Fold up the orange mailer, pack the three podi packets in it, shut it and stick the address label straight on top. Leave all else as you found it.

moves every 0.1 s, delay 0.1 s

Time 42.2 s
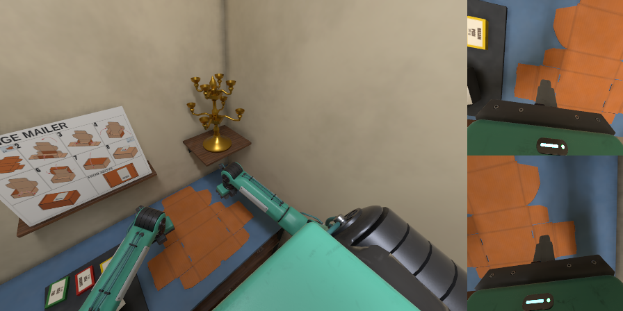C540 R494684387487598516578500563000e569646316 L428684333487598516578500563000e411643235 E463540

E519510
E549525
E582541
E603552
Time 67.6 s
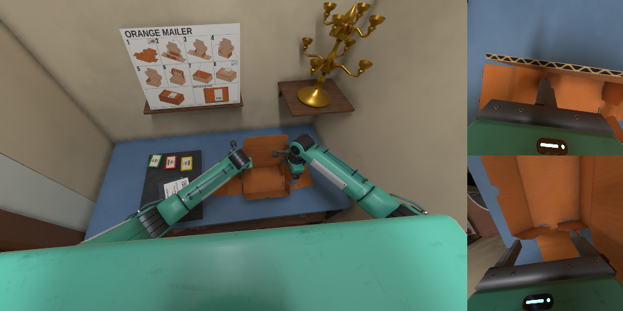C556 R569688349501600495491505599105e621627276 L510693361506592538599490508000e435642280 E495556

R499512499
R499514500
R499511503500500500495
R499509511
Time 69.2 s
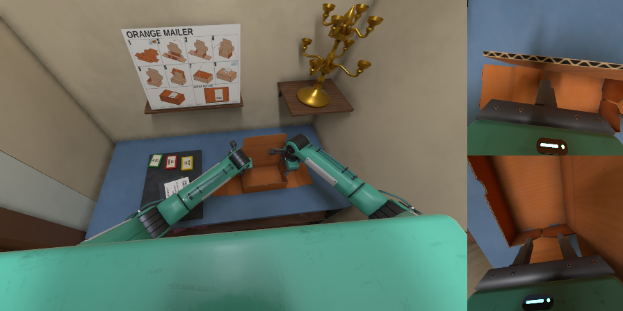C556 R568695361500600505491495599053e617629282 L510693362506592538599490508000e436642282 E495556

L498481496
R500516504 L485479485496500501500e482500497
Re497506490 L470487473491500501500
L457497473489500502500
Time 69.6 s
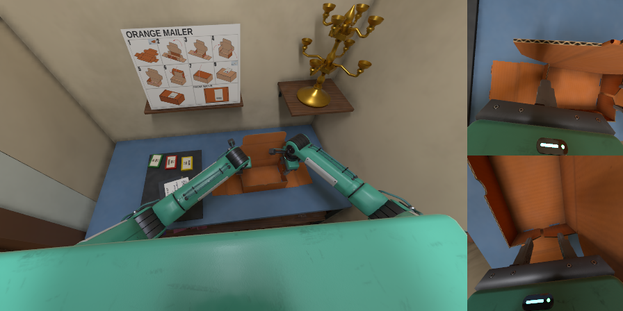C556 R568695361500600506491494599052e616629282 L506687357506594535599491508000e433642281 E495556

L451503480489499502500
L448508489489499502500
L448512493488499502500
L449518495488499502500
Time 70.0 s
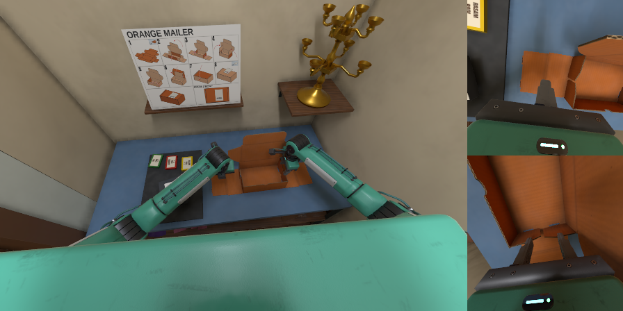C556 R568695361500600506491494599052e616630281 L486688349503598520599495510000e419643276 E495556

L455524496488499502500
L465535497489500502500
L478542499490500502500e498499503
L490530499493499501500
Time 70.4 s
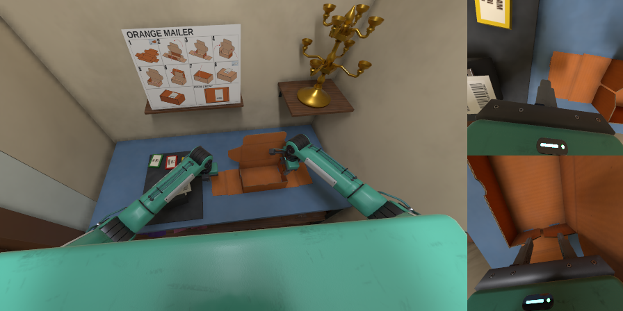C556 R568695361500600506491494599052e616630281 L469700347501600504599499511000e411642273 E495556

L498511501
hold
hold
L500500501
hold
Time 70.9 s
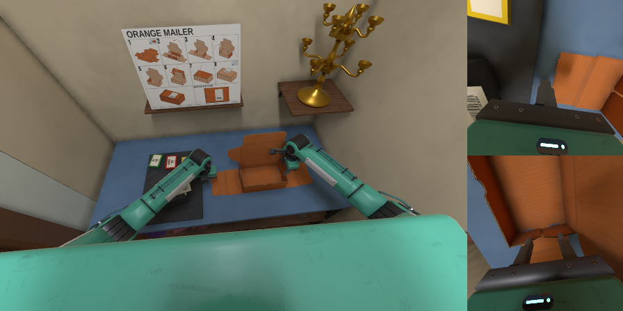C556 R568695361500600506491494599052e616630281 L467705347500600500599500512000e412641274 E495556

L501501502
hold
hold
L500501501
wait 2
L502509501
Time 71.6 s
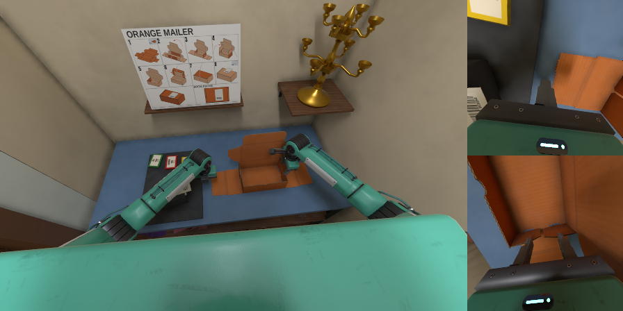C556 R568695361500600506491494599052e616630281 L468705347500600500599500512000e412641275 E495556

L503517501
L503518501
L504513501
L509507502
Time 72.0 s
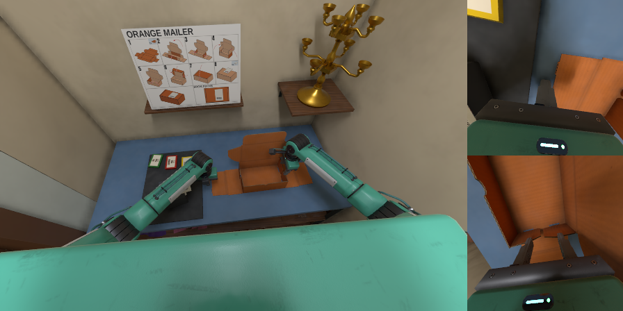C556 R568695361500600506491494599052e616630281 L468711347500600500599500512000e414642274 E495556

L514502502
L513497502500500499500
L509490502501500498500
L509483502501500495500
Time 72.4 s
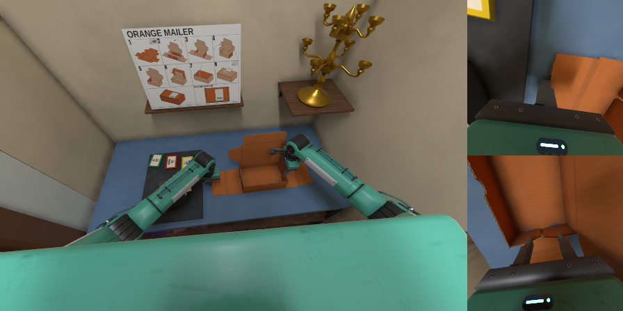C556 R568695361501600506491494599052e617630281 L471710348500600500599500513000e416642275 E495556

L511481502501500492500
L514482502501500490500
L517483503502500487500
L520485503502500485500
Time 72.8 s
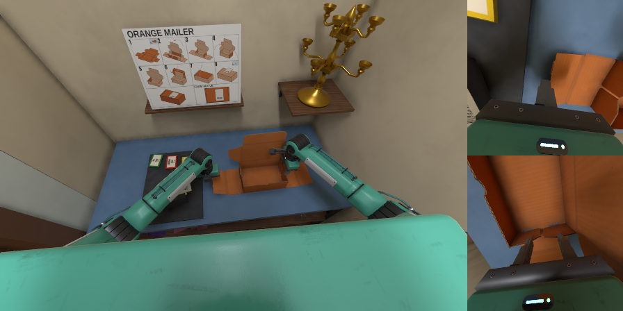C556 R569695362501600506491494599052e617630281 L473703348509600501599491513000e414642274 E495556

L522488503502500484500
L524494503502500484500
L522499504502500484500
L514500503502500489500
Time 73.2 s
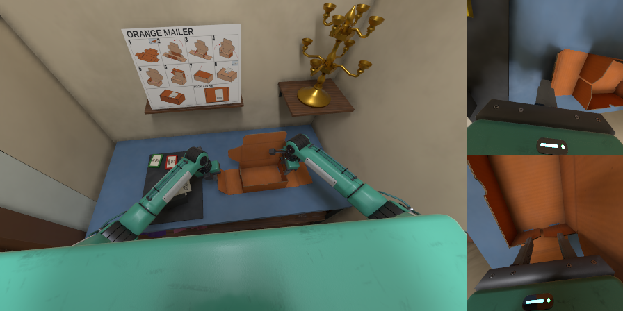C556 R568695362500600506490494599052e616630281 L480698349530595504594470512000e413644271 E495556

L506500502501500495500
L502500501
hold
R500515502 L502500501
R500510501503500500500 L505499501
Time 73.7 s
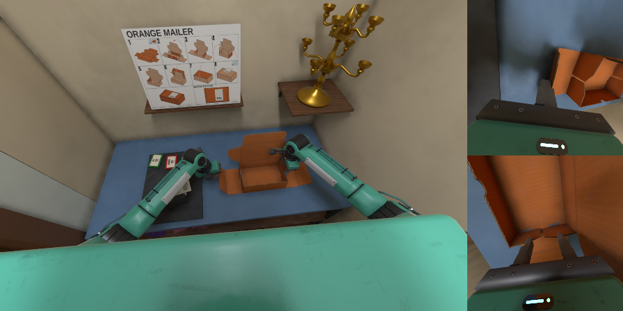C556 R568695362500600506491494599052e616630281 L483698349537593505592463512000e413644269 E495556

R500505499502500500500 L510496502
R500504499 L519487503503500500500
R499504499502500500500 L526477503506499500500
L529476501506499499500e510500504
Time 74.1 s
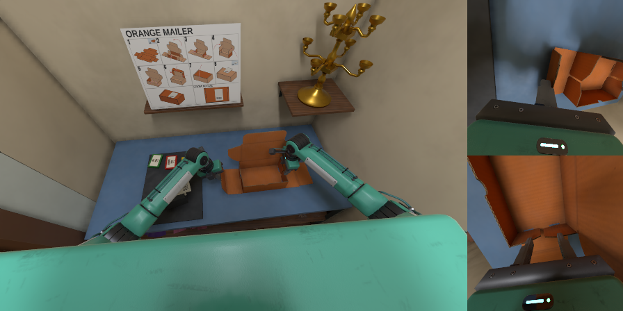C556 R568694360501600505490495599051e617630280 L486696349537593506592463511000e415644268 E495556

L528482501506499497524
L526492502506499494500
R500505499 L524501502505499492540
L520508501505500491526
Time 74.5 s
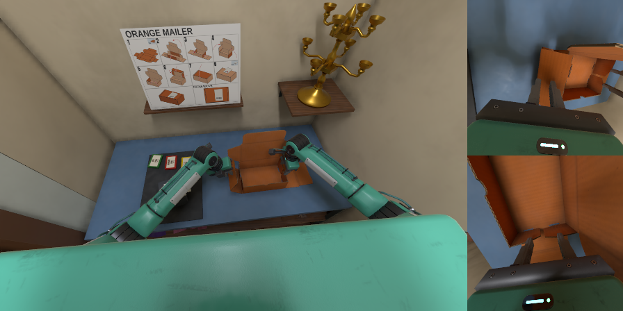C556 R568694360501600506490494599051e616630280 L497689350540590515590458510024e419645268 E495556

L518512500504500490529
L518511500504500489500
L521505501504501489495
L522502501504501491500
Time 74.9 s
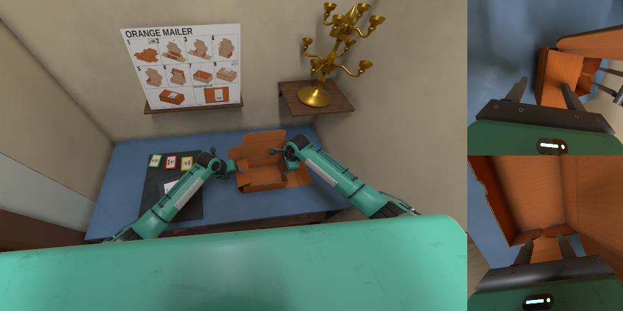C556 R568694360501600506490494599051e617630279 L506692351553582521583445507074e423648264 E495556

L521502502503500494491
L515504501503499503500
L509506501502498512495
L504508501502496519500
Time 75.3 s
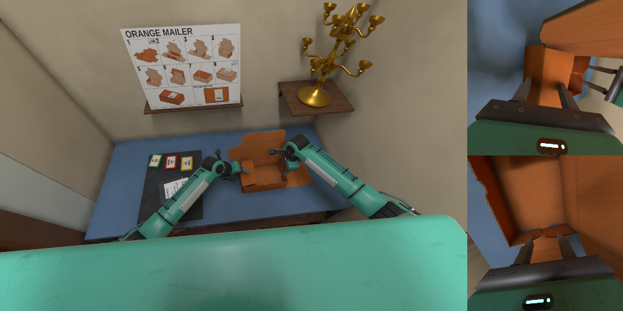C556 R568694360501600506490494599051e616630280 L514693352558578525579439504057e427649263 E495556

L500510501503495523495
L498511502505495524500
L498513503506495523493
L495513505507495521494
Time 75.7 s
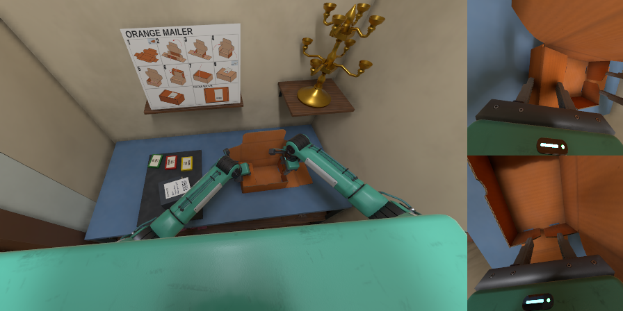C556 R568694360501600506490494599051e616630280 L515696353532590531593465507047e435648267 E495556

L493512506509496519492
L490512506511496517500
L489512506512496516475
L490512508513497511500e504499502
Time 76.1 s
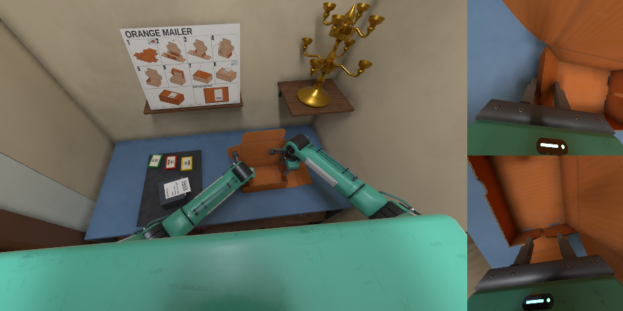C556 R568694360501600506490494599050e616630280 L512701355504590544599491510033e441647268 E495556

L492514510513498507500
L495512508508499503500
hold
R499504499 L497508504
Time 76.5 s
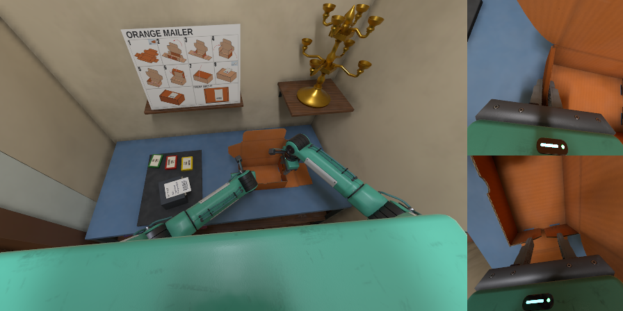C556 R568694361501600507490494599050e616630281 L511703358494581558599499511011e442648269 E495556

R499501498500500500500 L497508503
L497511502
L497515501
R500502498 L498517500
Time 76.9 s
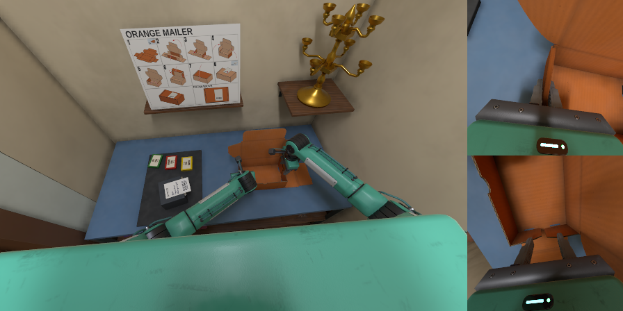C556 R568694361501600506490494599050e616630280 L510704358494581559599499511011e442647269 E495556

L499518500
L499518500500498502500
L498517500501498503500
L497515500501498504500
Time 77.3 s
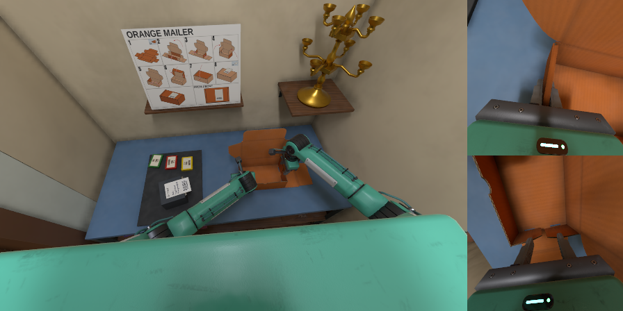C556 R568694361501600507490494599050e617630281 L511707359493582557599500512011e444647270 E495556

L496515500502497506513
L494514500502496510500
L491514500503494513526
L489514500503492515500
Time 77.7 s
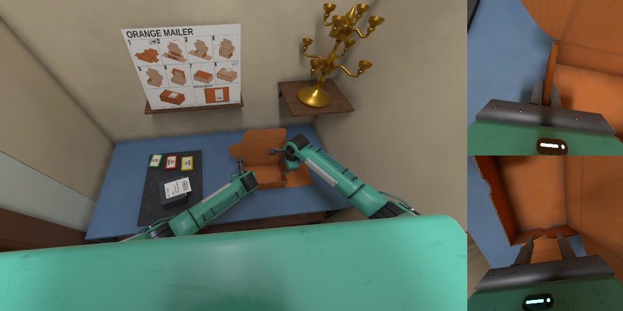C556 R568694361501600506490494599050e617630281 L510707359490582557599504511012e445647270 E495556

L488514500504491516500
L488513500
hold
L495514501504496505500
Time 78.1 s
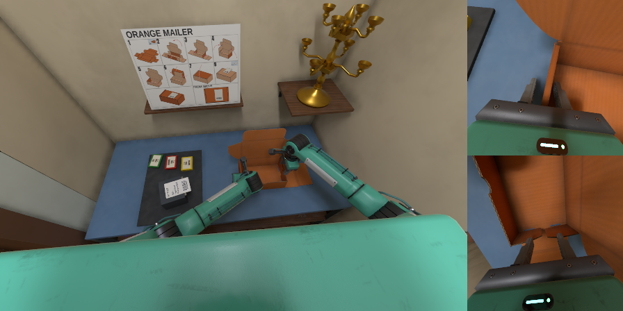C556 R568694361501600506490494599050e616630281 L507707359476579556597518516037e449646272 E495556

hold
L496513501
hold
L497513501505498501483
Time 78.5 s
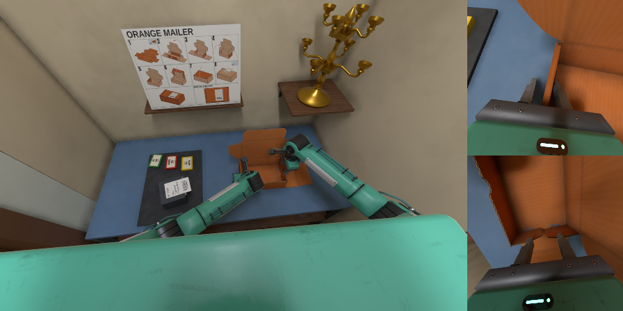C556 R568694361501600506490494599050e617630281 L508707359474579556597520516037e450646272 E495556

L500508502504502495500
L503503503503506490468e479504497
L501500503503506489500
R499500499 L501499503503505490500
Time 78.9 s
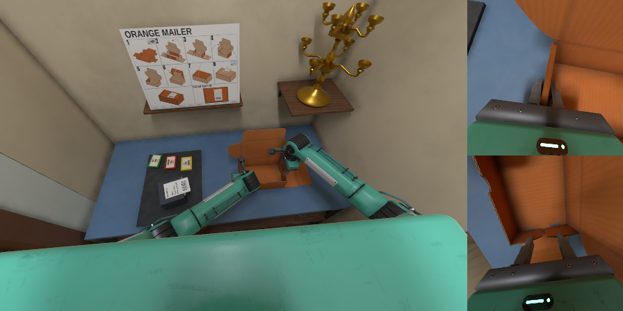C556 R567694360500600506490494599050e616630280 L509706358488582556599507510013e445646270 E495556

R499490497 L499499501503502495500
R504481494500504500460 L499499499
R519480489500520501460 L498500494502502501500
R536487483499538501462 L497500490501504500500
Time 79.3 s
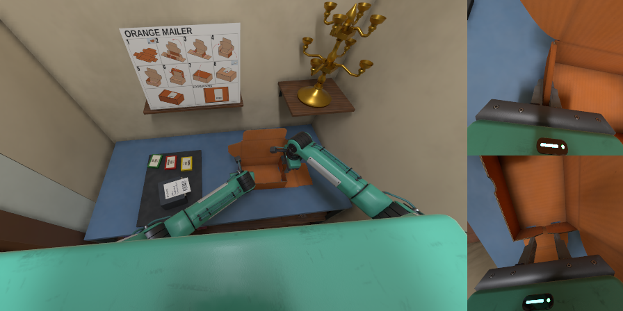C556 R569689358501600506495494600027e618629278 L510706358496581558600500507009e441647268 E495556

R544496475499549502500 L495501487501506500500
R545503469498551502500 L494501485501508500500
R544508462498553502500e510505452 L493501484501509500500
R542511458498553502500e506506449 L493501484501509500500
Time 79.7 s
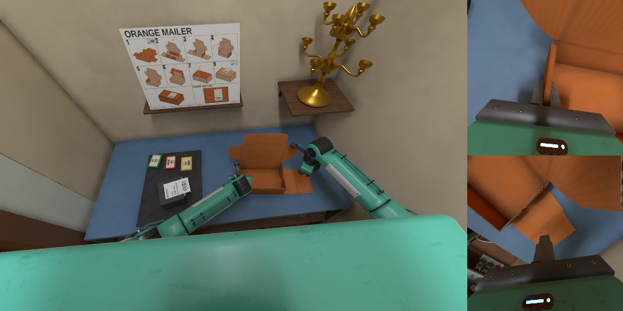C556 R587688348502600503560496580000e625629265 L508706353501581558600500498009e435648266 E495556

R539518455498553502500e501508446 L494501484501509500500
R534524456499552501500 L494501484501508500500
R524535461499551501500 L495501486501507500500
R514539469499547501500 L496502489501506500500
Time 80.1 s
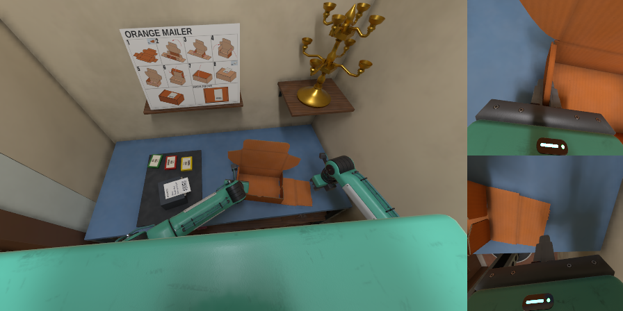C556 R602696330501600501599499517000e625632243 L506706347508581558599500486009e427649263 E495556

R505528481499530501500 L497505494
L498509497500502500500
R499501500 L498510498
R499500500
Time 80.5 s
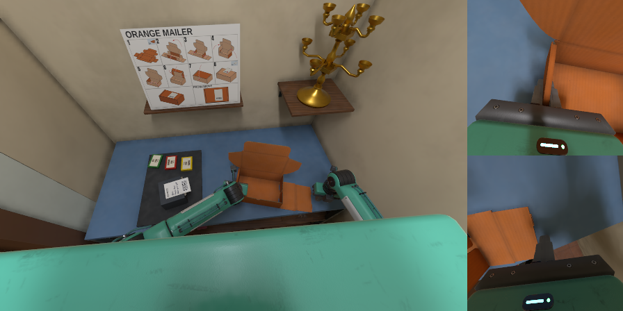C556 R605706324500600500598500481000e618637233 L506707346510582556598500482009e424649262 E495556

hold
R499499499500500500500
R499500500
R498508501
R497516503
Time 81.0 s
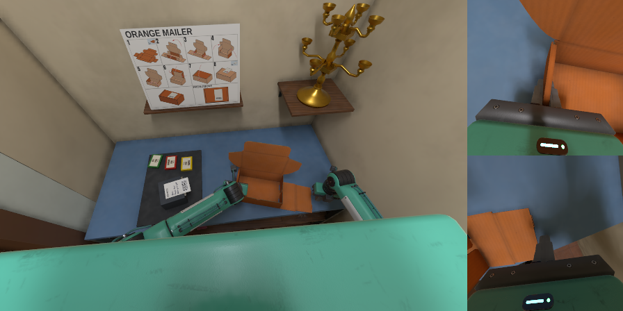C556 R605706324500600500598500481000e618637233 L506707346511582556598500481009e424649263 E495556

R497516502
R496511502
R492505501
R486504502
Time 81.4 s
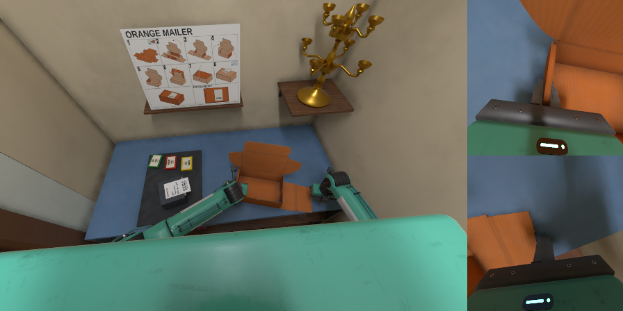C556 R604711325501600500598499481000e616639235 L506707346511582556598500481009e425649263 E495556

R485498502501500502500
R488491501501500503500
R492484500501500505500
R489481500501499508500
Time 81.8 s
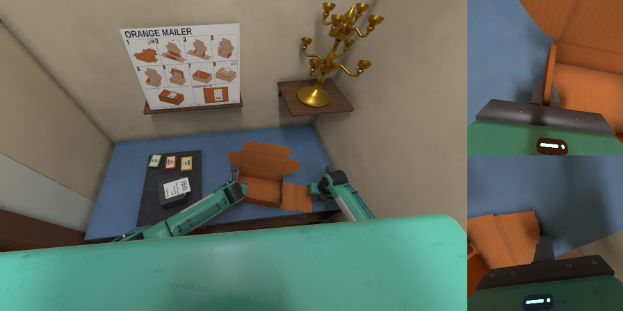C556 R601709325500600500598500481000e615639235 L505706346510582556598500481009e424649263 E495556

R487481500502499510500
R484482501503500512500
R481484501503500514500
R478487502503499516500
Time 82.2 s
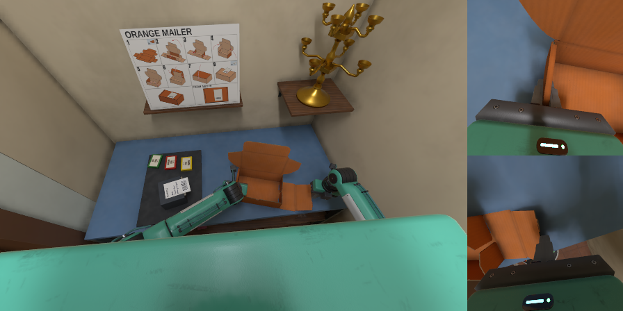C556 R598702326487599503597514481000e616638234 L505707346510582556598500482009e424649263 E495556

R476493502503499517500
R477498502503499517500
R486499502502500511500
hold
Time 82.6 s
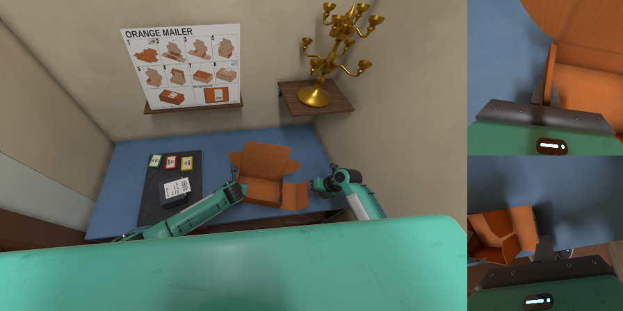C556 R591699327465594507592535483000e615639232 L506706346511582556598500481009e424649263 E495556

hold
hold
R495498500
R490495500
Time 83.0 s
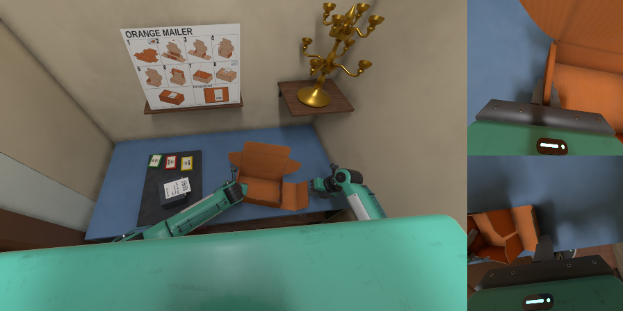C556 R590699328464593507591537483000e614640232 L506707346510582556598500481009e424649263 E495556

R481486502502500500500
R473477503505501500500
R471476504506501501500e487506494
R471481504506501503524e486507495
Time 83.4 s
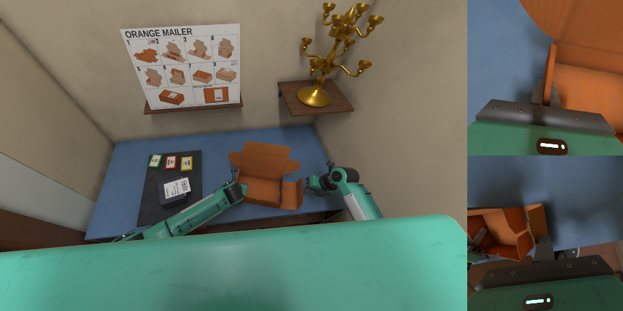C556 R582693329464593512591538484000e612641231 L506707346511582556598500481009e424649263 E495556

R474491504506501506500
R476500503506501508540
R479507502506500509527
R481511502505500509533
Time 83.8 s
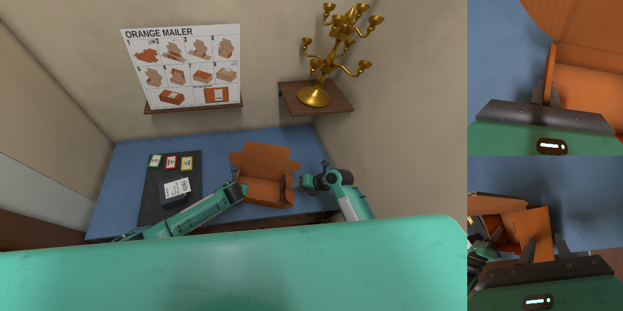C556 R572690331456588520587547486049e607643228 L506707346511582556598500481009e424649263 E495556

R480509502504500510500
R478504503504499510495
R477501503504499509500
R478501503504500506486
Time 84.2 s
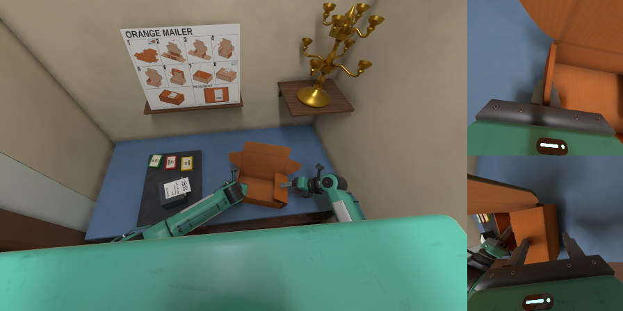C556 R564693332444579525580559490066e601645226 L506707346511582556598500481009e424649263 E495556

R483503502503501497500
R490505501502502487495
R495508501502504480500
R499510501502505477495
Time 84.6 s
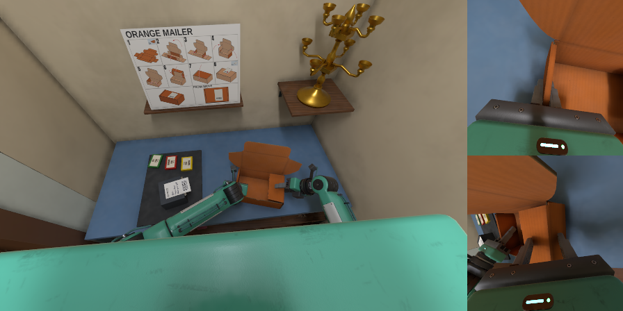C556 R558695333451582529584553491052e597647226 L506707346511582556598500481009e424649263 E495556

R501510502503505477500
R503510504505505477493
R505510505507505478500
R507510505508505481492
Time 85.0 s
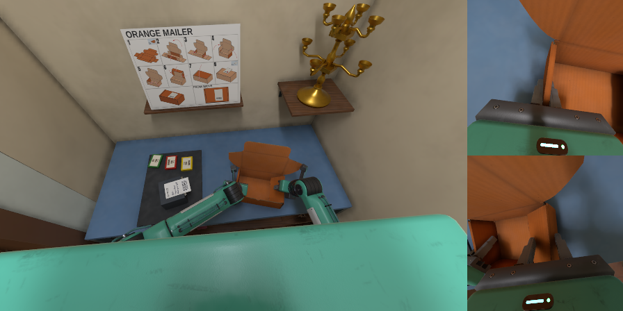C556 R559699334483591537596524486041e591649225 L506707346511582556598500481009e424649263 E495556

R509511505509505482500
R511512506511504484476
R510512509513503488500
R510513511513502492500
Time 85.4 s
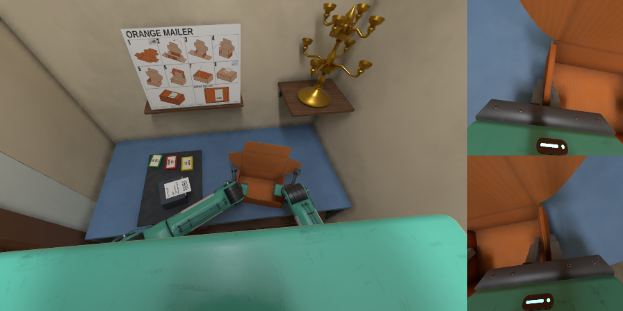C556 R562703336506587549598503483014e584650222 L506707346510582556598500482009e425649263 E495556

R507510509509501496500
R505505505
hold
R505502502
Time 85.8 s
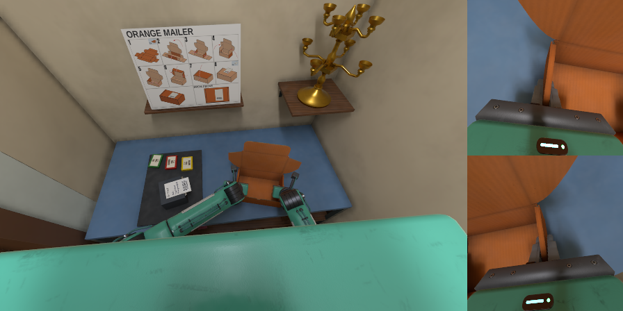C556 R563705338510581558598500483010e581650219 L506707346510582556598500482009e426649263 E495556

R504506502
R504511502
R503514501
R503516501
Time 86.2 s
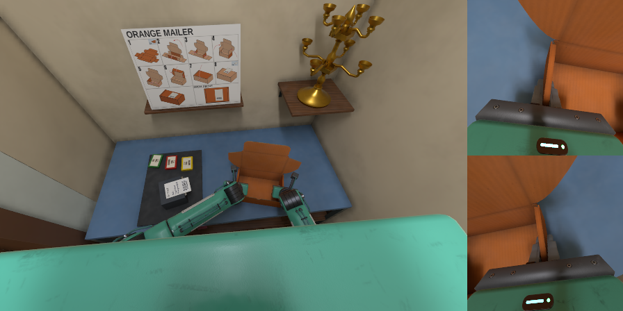C556 R563707339511580559598500482010e581650219 L506707346510582556598500482009e426649263 E495556

R503516501499501499500
R503514501500502498500
R504514502501502497500
R506513502502503495514
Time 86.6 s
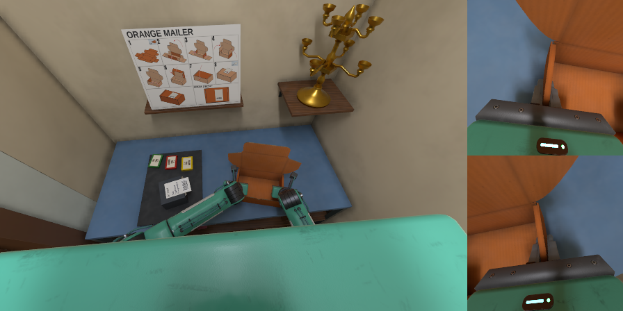C556 R563708339512582557598498482010e580651221 L506707347510582556598500483009e426649264 E495556

R509513502502504491500
R510513502502505489514
R511513502503505488500
R511513502504505488500
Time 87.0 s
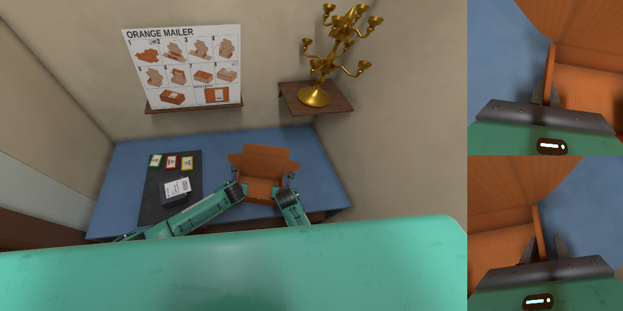C556 R565708339522581555597487479037e576651221 L506707347510582556598500483009e426649264 E495556

R508513502504504491500
hold
hold
R500506504501499507493 L499503507501499503521
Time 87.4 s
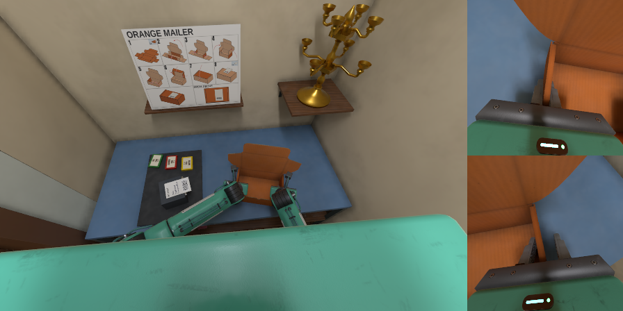C556 R566707339529579555595480478037e572652221 L506707347510582556598500483009e426649264 E495556

R495496504498496515500 L498495513498498505500
R495479495495496514500 L497480505493498504500e501495513
R495464482491498509500 L496465487488499502500e495495509
R495457473488499506500 L496457474487500500500e492496504
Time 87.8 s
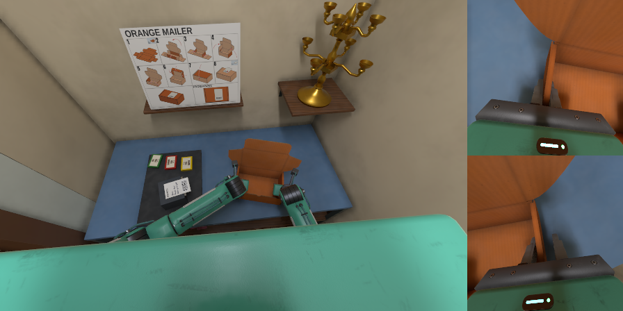C556 R563702336512586549598496482030e578651219 L505702346505586550599504484009e426648265 E495556

R494459471488499505500 L495458473487500499500
R496474482492499503500 L496474483491500499500
R499490493 L499490493
R500499500
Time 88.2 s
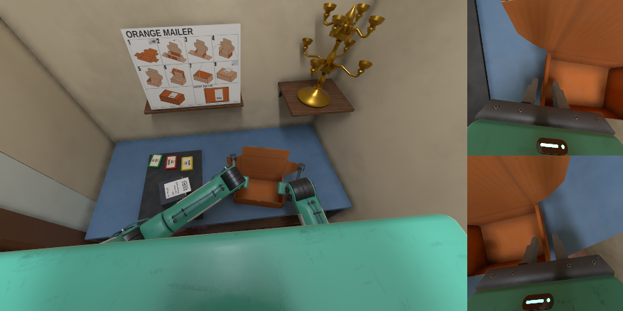C556 R562689329507593537599499483030e581650220 L504688339506593537599500483030e424647267 E495556

hold
hold
hold
hold
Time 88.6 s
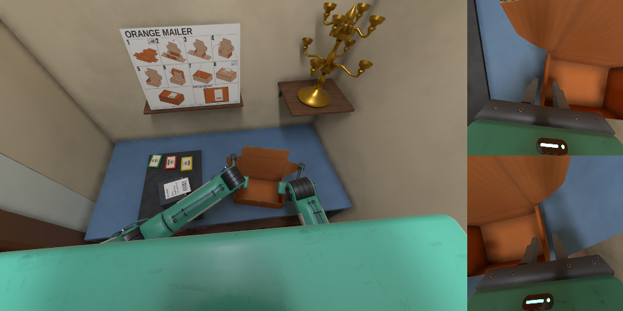C556 R562689328507593537599499483030e581650219 L504688339506593537599500483030e424647266 E495556

hold
L499500499
L499499498
hold
hold
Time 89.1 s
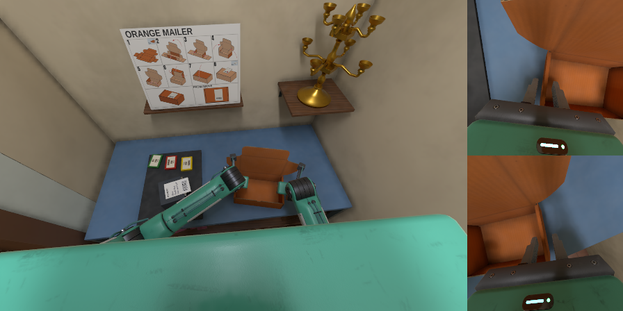C556 R562689328507593537599499483030e581650220 L504688339506593537599500483030e424647266 E495556

hold
R501491496498493510515 L480499510499510502540
R502482492496486519500 L460498520497520503540
R503477492496482523500 L449497527496525504540
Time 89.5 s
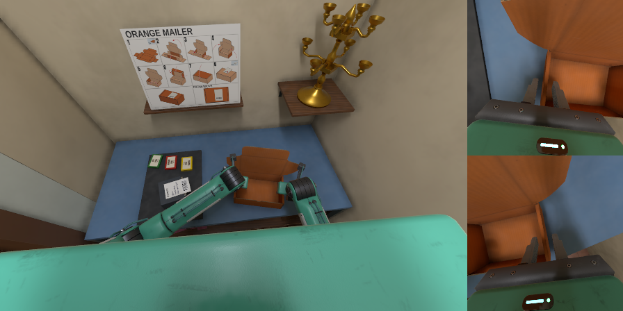C556 R562688328501593536599504486030e583650220 L502688340507593536598501479031e422646268 E495556

R502477493496482523500 L451498526496526504540
R504476494495482523500 L451498525497526504539
R505476495495481524500 L450497525496526504500
R506476496495482524500 L451497524496525504500
